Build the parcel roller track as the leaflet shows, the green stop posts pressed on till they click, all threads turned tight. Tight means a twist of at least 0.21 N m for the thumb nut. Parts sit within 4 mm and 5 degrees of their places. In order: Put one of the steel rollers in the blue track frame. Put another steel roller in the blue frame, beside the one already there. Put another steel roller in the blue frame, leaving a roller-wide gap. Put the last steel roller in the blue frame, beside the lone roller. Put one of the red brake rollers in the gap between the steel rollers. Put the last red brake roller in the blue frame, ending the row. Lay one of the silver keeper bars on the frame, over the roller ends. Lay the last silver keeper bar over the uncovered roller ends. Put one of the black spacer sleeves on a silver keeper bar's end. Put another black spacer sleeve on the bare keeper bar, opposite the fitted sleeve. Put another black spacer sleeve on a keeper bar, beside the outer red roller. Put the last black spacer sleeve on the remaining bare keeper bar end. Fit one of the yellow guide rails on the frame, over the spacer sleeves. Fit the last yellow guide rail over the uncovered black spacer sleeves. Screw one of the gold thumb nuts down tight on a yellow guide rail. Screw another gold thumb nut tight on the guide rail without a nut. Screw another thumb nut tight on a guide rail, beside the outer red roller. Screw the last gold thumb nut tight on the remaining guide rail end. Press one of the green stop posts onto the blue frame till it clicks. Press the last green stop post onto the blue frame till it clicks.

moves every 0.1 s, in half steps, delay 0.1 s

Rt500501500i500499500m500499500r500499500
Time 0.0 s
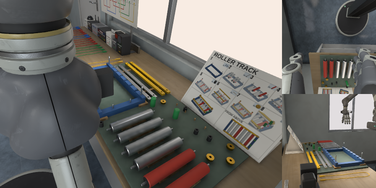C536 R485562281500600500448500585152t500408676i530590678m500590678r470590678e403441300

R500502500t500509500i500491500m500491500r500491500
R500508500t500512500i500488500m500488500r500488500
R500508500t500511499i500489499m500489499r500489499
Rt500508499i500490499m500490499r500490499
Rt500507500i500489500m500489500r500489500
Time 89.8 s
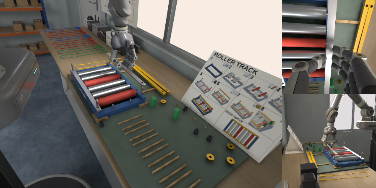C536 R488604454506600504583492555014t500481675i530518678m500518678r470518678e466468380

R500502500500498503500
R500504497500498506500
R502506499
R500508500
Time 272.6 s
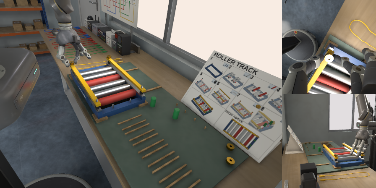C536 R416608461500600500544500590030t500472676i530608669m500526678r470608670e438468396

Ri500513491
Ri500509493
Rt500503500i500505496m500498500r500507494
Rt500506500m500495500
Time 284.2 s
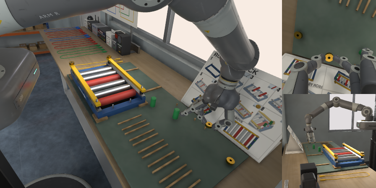C536 R579615368501600500421501561020t500477676i530605672m500521678r470600675e505497323

R405476567501450502500
R406474569501450502500
R406474569500450503500e482464513
R406476569500450503500e482468516
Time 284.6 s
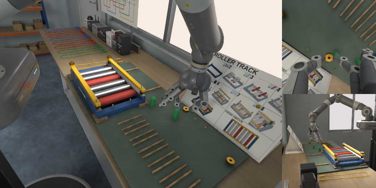C536 R558610383501600500404501527020t500477676i530605672m500521678r470599675e500484325

R405476567500450503500e481468521
R405474567500450500500e481470524
R406474569500450500500
R406476569500452503500
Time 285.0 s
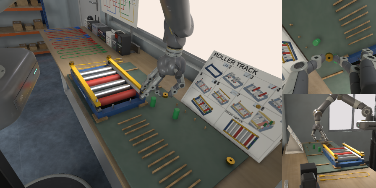C536 R537604399501600500401501487020t500477676i530605672m500521678r470599675e496477329

R414482563500462503500
R426488552501476502500
R447498537501488502500
R473510520
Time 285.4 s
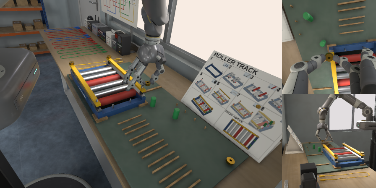C536 R520600411500600500408500461020t500477676i530605672m500521678r470599675e492473337

R489514509
hold
R497500500
R499498498500500500500
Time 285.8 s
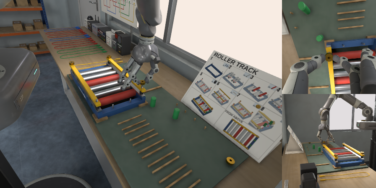C536 R514602415500600500409500458020t500477676i530605672m500521678r470599675e492473339

hold
R500502500
hold
R500504500
